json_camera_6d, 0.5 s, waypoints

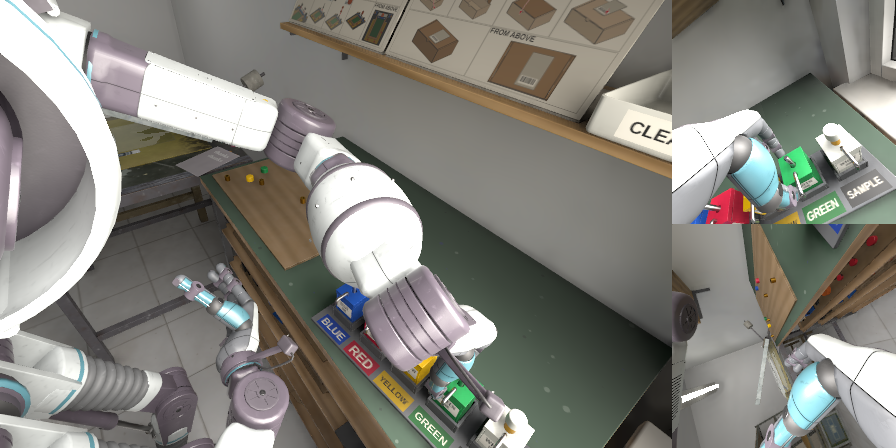R -242 99 640, -69 -72 7, 9 2 100, 119, tips 21 -14 152, 30 130 154, 6 130 154. L 181 233 548, -1 78 62, -75 40 -52, 33, tips 21 -21 153, 21 -93 155, 9 -56 79. Base. Camera 1395, 3 -77 -63
{"right": {"position": [-0.242, 0.099, 0.640], "rotation": [0.722, -0.690, -0.050, 0.086, 0.018, 0.996], "gripper": 0.119, "thumb": [0.021, -0.014, 0.152], "index": [0.030, 0.130, 0.154], "middle": [0.006, 0.130, 0.154]}, "left": {"position": [0.181, 0.233, 0.548], "rotation": [0.659, 0.470, -0.587, -0.752, 0.404, -0.521], "gripper": 0.033, "thumb": [0.021, -0.021, 0.153], "index": [0.021, -0.093, 0.155], "middle": [0.009, -0.056, 0.079]}, "base": [0.000, 0.000, 0.000]}

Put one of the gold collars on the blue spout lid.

{"right": {"position": [-0.242, 0.099, 0.640], "rotation": [0.722, -0.690, -0.050, 0.086, 0.018, 0.996], "gripper": 0.119, "thumb": [0.021, -0.014, 0.152], "index": [0.030, 0.130, 0.154], "middle": [0.006, 0.130, 0.155]}, "left": {"position": [0.181, 0.233, 0.547], "rotation": [0.659, 0.470, -0.587, -0.752, 0.405, -0.521], "gripper": 0.038, "thumb": [0.021, -0.017, 0.153], "index": [0.021, -0.099, 0.155], "middle": [0.009, -0.054, 0.092]}, "base": [0.000, 0.000, 0.000]}
